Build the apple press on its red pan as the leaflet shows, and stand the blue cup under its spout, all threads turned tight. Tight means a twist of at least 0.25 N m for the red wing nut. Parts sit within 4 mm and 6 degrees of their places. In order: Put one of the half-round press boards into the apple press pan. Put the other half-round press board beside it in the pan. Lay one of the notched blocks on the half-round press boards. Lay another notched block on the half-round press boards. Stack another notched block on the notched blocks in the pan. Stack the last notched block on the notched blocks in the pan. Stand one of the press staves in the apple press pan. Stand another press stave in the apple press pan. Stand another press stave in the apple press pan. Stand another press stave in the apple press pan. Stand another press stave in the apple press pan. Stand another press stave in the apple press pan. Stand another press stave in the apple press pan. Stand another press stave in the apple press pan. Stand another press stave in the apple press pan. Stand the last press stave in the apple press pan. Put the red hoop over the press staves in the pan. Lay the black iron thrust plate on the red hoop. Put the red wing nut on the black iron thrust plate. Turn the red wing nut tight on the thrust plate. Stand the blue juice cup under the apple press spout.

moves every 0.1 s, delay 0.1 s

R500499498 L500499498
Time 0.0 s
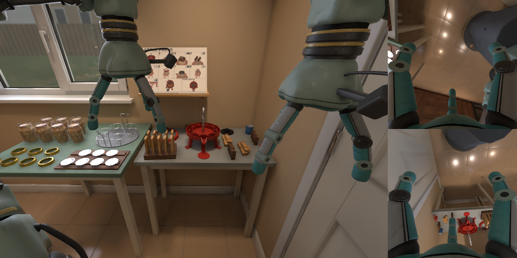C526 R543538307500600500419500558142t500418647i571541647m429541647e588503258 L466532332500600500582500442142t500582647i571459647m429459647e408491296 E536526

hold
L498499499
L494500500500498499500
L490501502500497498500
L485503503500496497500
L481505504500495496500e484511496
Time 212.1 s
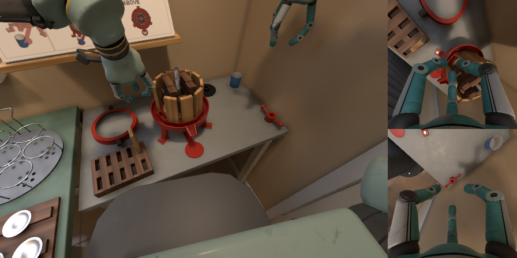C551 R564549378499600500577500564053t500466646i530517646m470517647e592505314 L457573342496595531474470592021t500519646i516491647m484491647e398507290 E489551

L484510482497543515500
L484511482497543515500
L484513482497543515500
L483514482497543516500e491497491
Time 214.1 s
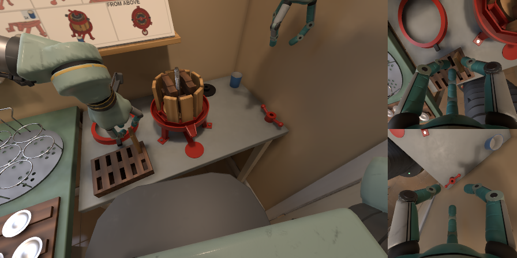C551 R564549378499600500577500564053t500466646i530517646m470517647e592505314 L447591326490595529590496544019t500529646i510494647m490494647e392507285 E489551

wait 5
L500506499501501500500
L500513499
L500519498
L500518498
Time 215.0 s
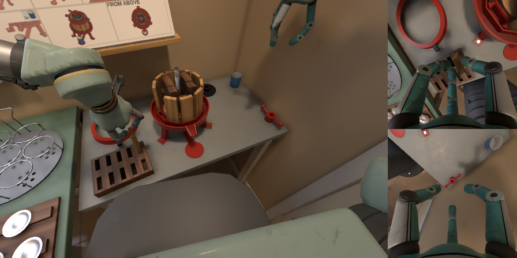C551 R564549378499600500577500564053t500466646i530517646m470517647e592505314 L447595326490595529590496543019t500529646i510494647m490494647e392510287 E489551

L500512498
hold
hold
hold
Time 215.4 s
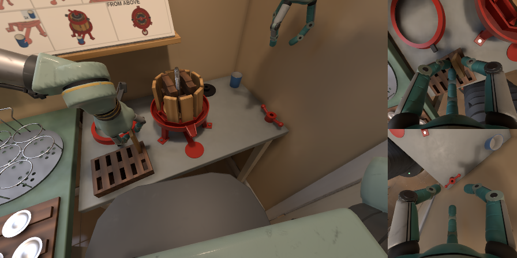C551 R564549378500600500577500564053t500466646i530517646m470517647e592505314 L447598326490595530590496543019t500529646i510494647m490494647e393512288 E489551

Lt500496500i498501500m501501500
Lt500495500
L500499500t500495500
Lt500495500
Lt500495500
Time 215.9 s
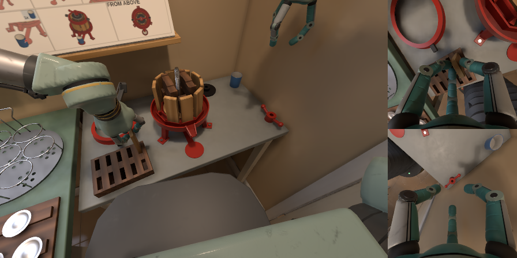C551 R564549378499600500577500564053t500466646i530517646m470517647e592505314 L447598326490595529590496543013t500523646i509495647m491495647e393512288 E489551

Lt500495500
Lt500499500i498501499m502501499
Lt500488494i483510489m517510489
Lt500477486i470518475m529518475
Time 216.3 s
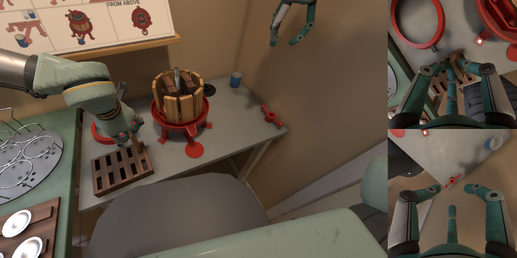C551 R564549378499600500577500564053t500466646i530517646m470517647e592505314 L447598326490595529590496543011t500520647i508495647m492495647e393512288 E489551

Lt500469479i466521464m535521464
Lt500470481m533520466
Li467520465m533520466
L500498499
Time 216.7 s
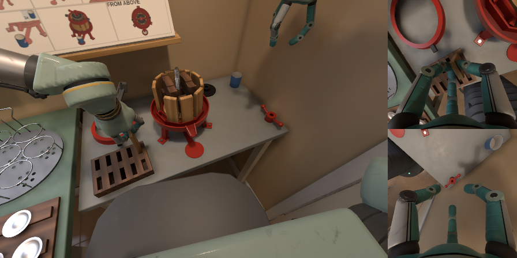C551 R564549378500600500577500564053t500466646i530517646m470517647e592505314 L447598326490595529590496543004t500518645i505496645m495496645e393512288 E489551

L501498500501500501500
hold
L502499501
L502499500
hold
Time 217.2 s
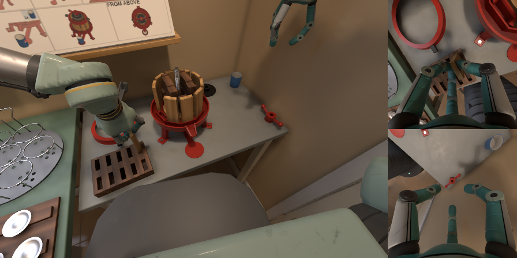C551 R564549378500600500577500564053t500466646i530517646m470517647e592505314 L447598326489595530590497543004t500518645i505496645m495496645e394511289 E489551

L501498500m533520466
hold
hold
hold
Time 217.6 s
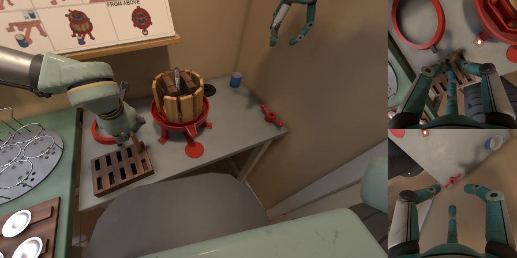C551 R564549378500600500577500564053t500466646i530517646m470517647e592505314 L448598327489595530590497543004t500518645i505496645m495496645e394511289 E489551

L500497499
L500489499
L500480499
L500472499
L501469499
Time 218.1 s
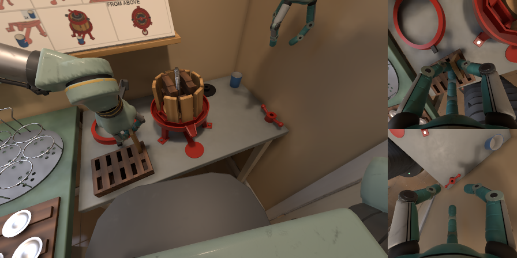C551 R564549378500600500577500564053t500466646i530517646m470517647e592505314 L448594327489595530590497543004t500518645i505496645m495496645e394508287 E489551

L504465503500499499500
L508461510500497499500
L518456523501493498500
L527454534501488498500
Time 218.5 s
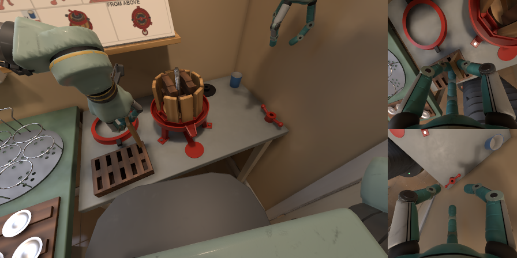C551 R564549378500600500577500564053t500466646i530517646m470517647e592505314 L450581330489595530589496546004t500518645i504496645m495496645e396502285 E489551

L536459544501484498500
L540469548501483498500
L539487543502486498500
L533502533502491499500e542506525
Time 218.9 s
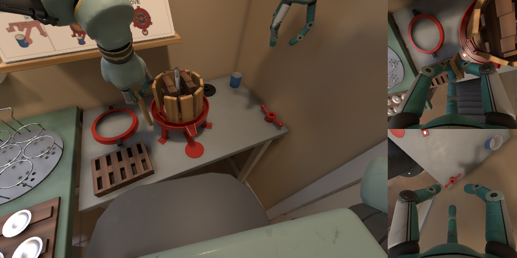C551 R564549378499600500577500564053t500466646i530517646m470517647e592505314 L462570345486595528579494561004t500518645i504496645m495496645e412498292 E489551

L520508519e527507517
hold
hold
L499499498
